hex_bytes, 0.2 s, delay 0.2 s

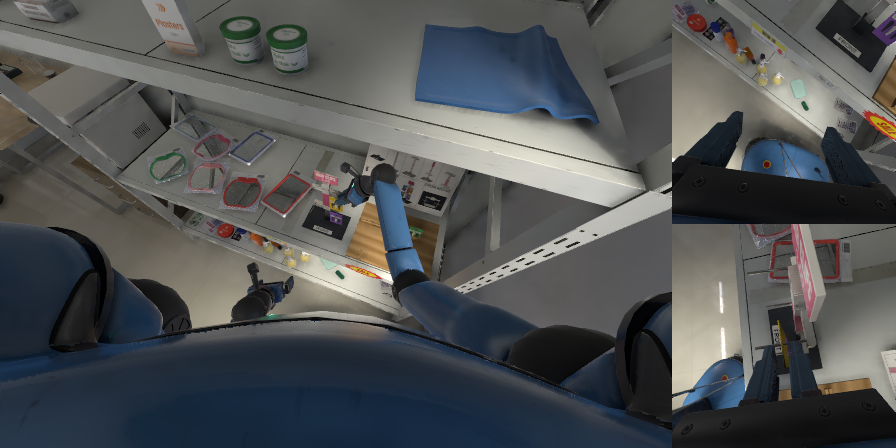R 18 687 480, -54 82 21, 36 0 93, 18. L -203 760 190, 2 85 53, 99 -8 9, 94. Base. Camera 1709, 0 88 48, 100 0 0

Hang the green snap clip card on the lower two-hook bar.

7AD7F77027E97E680FCFB82A83187E7D57C967A6CF800800800
